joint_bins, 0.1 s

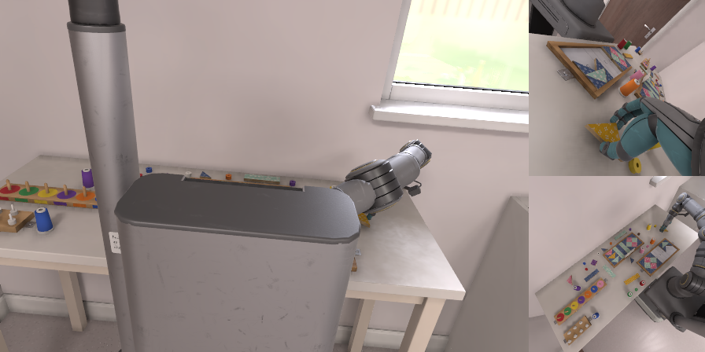R joints 67 69 55 50 -19 99 -120, 428 -282 27, 0 0 -100, -4 100 0, 31, tips 13 17 104, 20 62 105, 5 61 105. Torso joints 451. Base. Camera -433 -27 567, 89 2 -46, 6 -100 7

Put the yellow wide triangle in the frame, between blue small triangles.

125 124 129 121 131 137 131 51 128 128 128 128 128 128 128 128 128 128 128 128 128
